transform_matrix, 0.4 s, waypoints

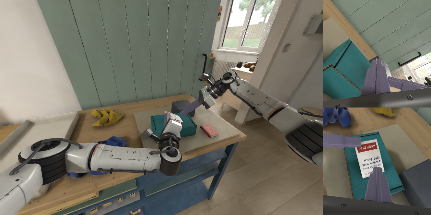R 664 -149 117, 19 65 -73, 96 -28 0, 0. L 623 -60 125, 99 -8 -10, 6 -42 91, 0. Base. Camera 160 -5 451, 86 -5 -51, -6 -100 0
right matrix: 0.203 0.961 0.185 0.664 0.705 -0.275 0.653 -0.149 0.679 -0.002 -0.734 0.117; gripper: 0.000
left matrix: 0.114 0.062 0.992 0.623 0.906 -0.417 -0.078 -0.060 0.408 0.907 -0.104 0.125; gripper: 0.000
base: 0.000 0.000 0.000

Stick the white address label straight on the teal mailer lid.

right matrix: 0.203 0.961 0.185 0.661 0.704 -0.275 0.655 -0.131 0.680 -0.003 -0.733 0.100
left matrix: 0.114 0.063 0.992 0.622 0.906 -0.417 -0.078 -0.053 0.408 0.907 -0.104 0.107
